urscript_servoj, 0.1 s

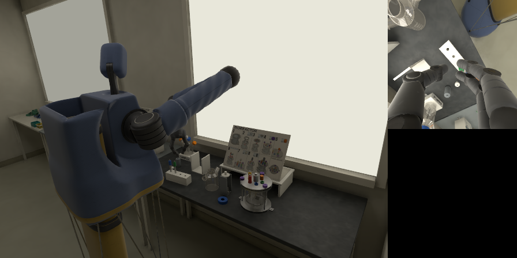R joints 107 2 -109 117 -66 8 53, 528 160 242, -1 -1 -100, -87 50 0, 17, tips 0 -20 177, 15 19 178, -15 19 178. Torso joints 810. Base. Camera -448 -1109 954, 63 71 -33, 73 -68 -6
servoj([1.8707, 0.0379, -1.9083, 2.0348, -1.1584, 0.1392, 0.9220])
rq_move(227)
set_thumb([0.000, -0.020, 0.177])
set_index([0.015, 0.019, 0.178])
set_middle([-0.015, 0.019, 0.178])
set_torso([0.810])
set_base([0.000, 0.000, 0.0000])

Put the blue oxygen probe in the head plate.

servoj([1.8569, -0.0546, -1.9015, 1.9710, -1.1548, 0.1330, 0.8941])
set_base([0.000, 0.000, 0.0002])
